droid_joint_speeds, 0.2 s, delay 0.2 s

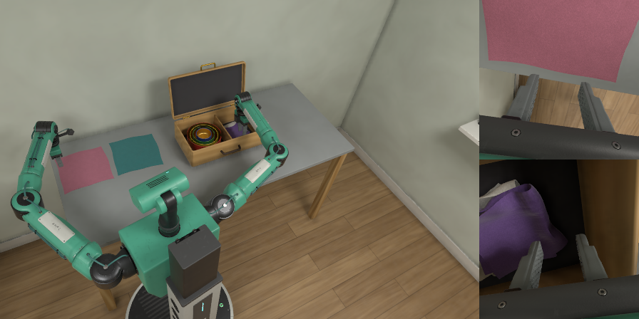R joints 117 80 -108 74 -88 109 -88, 479 -705 889, -16 2 -99, -97 16 16, 40. L joints 102 22 -95 55 100 -96 -64, 761 195 914, 0 0 -100, -99 13 0, 47. Torso joints 441. Base. Camera -577 311 2293, 48 -46 -75, -60 -79 11

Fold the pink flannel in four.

[0.25, -0.15, 0.00, -0.01, 0.04, 0.06, 0.13, 0.61, 0.01, 0.00, 0.00, 0.00, 0.00, -0.01, 0.00, 0.58, -0.005, 0.000, 0.000, 0.00]
